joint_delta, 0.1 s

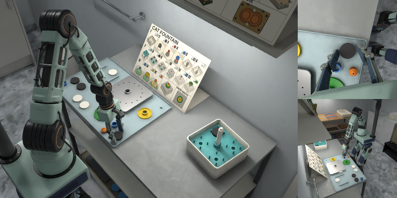R joints -40 41 -18 133 11 9 83, 358 88 31, 7 -16 -98, -92 -38 0, 59. Torso joints 416. Base. Camera -137 -694 1205, 46 52 -72, 74 -67 -1

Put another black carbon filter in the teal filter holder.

R500500500500500500500479 B500500500
